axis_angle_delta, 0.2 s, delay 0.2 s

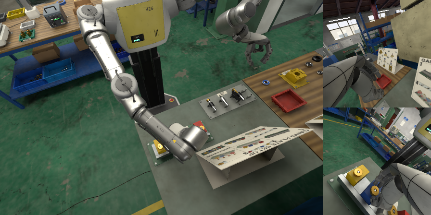R 619 -30 109, 1 1 -100, -95 -31 -1, 33, tips 15 26 134, 25 75 135, 7 75 135, -11 43 70. L 499 423 359, 35 15 -93, -25 -94 -24, 33, tips 15 -26 134, 26 -75 135, 7 -75 135, -11 -43 71. Base. Camera 904 -131 880, -54 11 -84, 33 94 -9

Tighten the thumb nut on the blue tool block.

right position: 0.0 -0.1 0.1; rotation: -0.01 0.00 1.00 51.1; gripper: 3.2; thumb: 0.0 0.0 0.0; index: 0.0 0.0 0.0; middle: 0.0 0.0 0.0; ring: 0.0 0.0 0.1
left position: 0.0 -0.1 0.0; rotation: 0.74 0.42 -0.52 0.1; gripper: 3.3; thumb: 0.0 0.0 0.0; index: 0.0 0.0 0.0; ring: 0.0 0.0 0.0
base: 0.0 0.0 0.0
